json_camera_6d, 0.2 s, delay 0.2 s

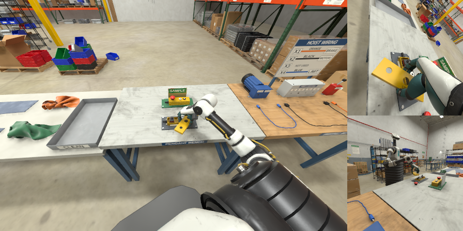R 75 40 743, 0 70 71, -84 -39 38, 51, tips 15 13 125, 24 79 125, 6 79 125, -10 42 56, -22 41 51. Base. Head -30 45. Camera 648, 0 -70 -71
{"arm": {"position": [0.075, 0.040, 0.743], "rotation": [-0.544, 0.595, -0.592, -0.839, -0.387, 0.383], "gripper": 0.051, "thumb": [0.015, 0.013, 0.125], "index": [0.024, 0.079, 0.125], "middle": [0.006, 0.079, 0.125], "ring": [-0.010, 0.042, 0.056], "little": [-0.022, 0.041, 0.051]}, "base": [0.000, 0.000, 0.000], "head": [-0.524, 0.786]}

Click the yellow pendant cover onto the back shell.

{"arm": {"position": [0.055, 0.008, 0.774], "rotation": [-0.909, 0.297, -0.293, -0.418, -0.646, 0.639], "gripper": 0.037, "thumb": [0.019, 0.057, 0.110], "index": [0.022, 0.055, 0.120], "middle": [0.005, 0.056, 0.118], "ring": [-0.010, 0.042, 0.057], "little": [-0.021, 0.041, 0.052]}, "base": [0.000, 0.000, 0.000], "head": [-0.521, 0.786]}
